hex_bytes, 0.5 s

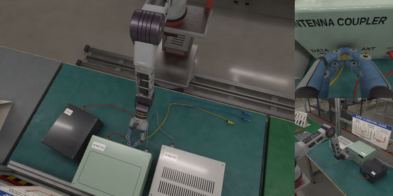R -127 1019 196, -27 52 -81, -95 0 32, 0, tips 18 -3 146, 18 6 148, -18 9 147, -18 -6 147. Base. Camera 1092, -5 91 41, 100 6 0

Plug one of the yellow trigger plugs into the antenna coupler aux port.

8087FA7FF800800800E078006518CA800A3B94A800A2793E8005B8940800800800
